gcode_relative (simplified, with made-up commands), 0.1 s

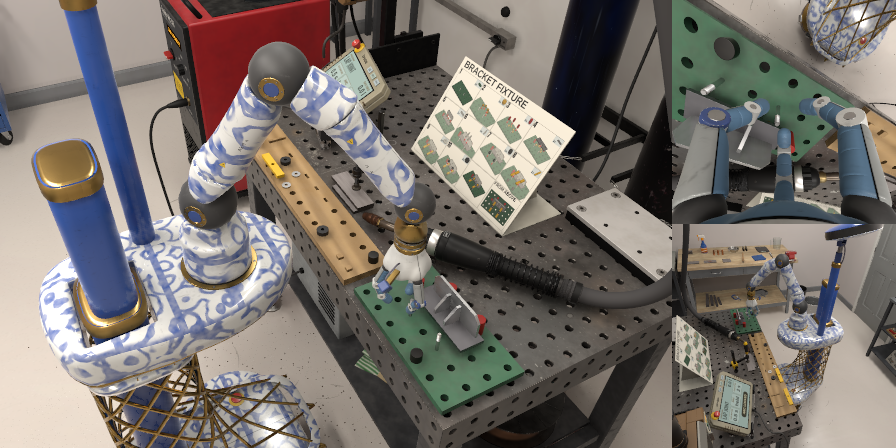R 357 -256 93, 0 1 -100, 2 100 1, 40, tips 0 -28 147, 24 14 146, -24 14 147. Base. Camera -161 -922 1031, 36 66 -66, 88 -47 0

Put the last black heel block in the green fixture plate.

G91 G1 X5.4 Y22.3 Z0.4 A0.0 B0.0 C0.0 S39.8
